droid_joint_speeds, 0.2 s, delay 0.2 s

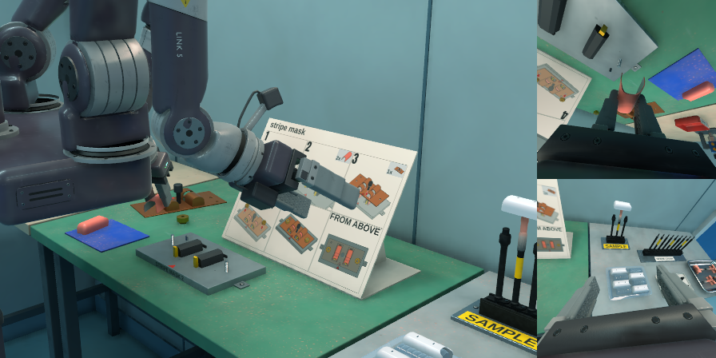R joints 86 7 43 131 -71 -59 152, 258 -432 301, 82 -21 -53, 1 -92 39, 94. L joints -26 35 46 123 40 -45 31, 310 180 126, 40 31 -86, -62 78 -1, 29. Torso joints 834. Base. Camera -299 -1087 595, 55 78 -29, 82 -58 0

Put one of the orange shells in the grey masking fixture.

[0.00, 0.00, 0.00, 0.00, 0.00, 0.00, 0.00, 0.00, -0.02, 0.19, 0.02, -0.27, -0.58, -0.10, -0.41, 0.71, 0.000, 0.000, 0.000, 0.00]
